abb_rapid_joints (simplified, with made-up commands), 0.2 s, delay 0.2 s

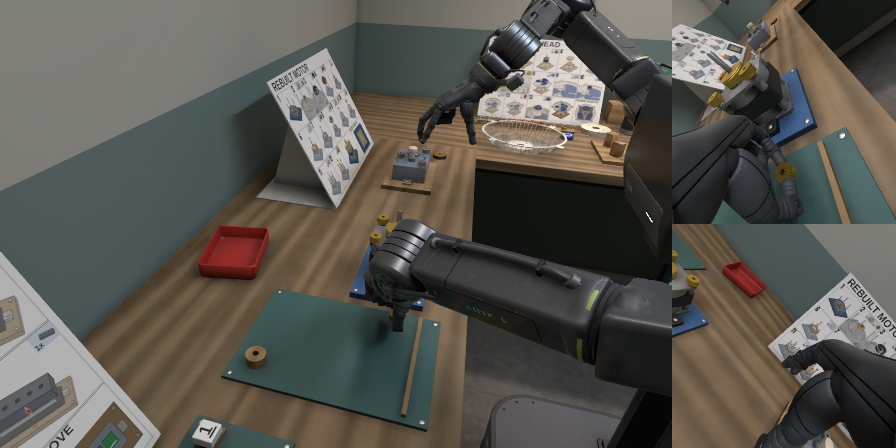R joints 132 47 -115 129 80 -65 75, 452 -118 173, 0 0 -100, 98 18 0, 81, tips 13 -11 103, 20 88 105, 6 90 105, -8 34 56, -18 33 50. L joints 99 69 -110 101 121 -52 -55, 482 268 23, 1 0 -100, -29 96 0, 7, tips 14 -25 90, 15 -52 92, 5 -37 53, -8 -34 48, -18 -34 44. Torso joints 640. Base. Camera 438 774 482, 23 -83 -51, -96 -27 2
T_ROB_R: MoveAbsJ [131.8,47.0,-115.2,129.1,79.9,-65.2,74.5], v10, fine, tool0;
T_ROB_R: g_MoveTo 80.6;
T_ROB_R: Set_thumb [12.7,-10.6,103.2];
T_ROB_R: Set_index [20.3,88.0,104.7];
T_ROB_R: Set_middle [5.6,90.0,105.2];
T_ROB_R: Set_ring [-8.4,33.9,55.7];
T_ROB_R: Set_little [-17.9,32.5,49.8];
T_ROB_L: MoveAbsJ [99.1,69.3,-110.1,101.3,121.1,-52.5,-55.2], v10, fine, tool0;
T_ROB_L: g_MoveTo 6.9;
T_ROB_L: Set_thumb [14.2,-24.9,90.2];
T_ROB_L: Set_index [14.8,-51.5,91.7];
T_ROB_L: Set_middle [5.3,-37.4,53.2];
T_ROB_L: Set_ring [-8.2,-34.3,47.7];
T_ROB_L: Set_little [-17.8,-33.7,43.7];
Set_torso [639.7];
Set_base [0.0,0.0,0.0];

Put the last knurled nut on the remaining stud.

T_ROB_R: MoveAbsJ [131.8,47.0,-115.2,129.1,79.7,-65.1,74.6], v10, fine, tool0;
T_ROB_R: Set_index [20.5,89.2,104.2];
T_ROB_R: Set_middle [5.7,90.0,105.2];
T_ROB_R: Set_ring [-8.4,34.0,55.8];
T_ROB_R: Set_little [-17.6,32.6,49.2];
T_ROB_L: MoveAbsJ [109.5,69.4,-107.2,102.1,123.3,-62.6,-48.3], v300, fine, tool0;
T_ROB_L: g_MoveTo 0.0;
T_ROB_L: Set_thumb [14.7,-32.8,87.0];
T_ROB_L: Set_index [15.9,-43.6,87.6];
T_ROB_L: Set_middle [5.3,-37.5,53.2];
T_ROB_L: Set_ring [-8.3,-34.5,47.3];
T_ROB_L: Set_little [-17.4,-33.7,43.7];
Set_base [-0.1,-0.1,0.0];
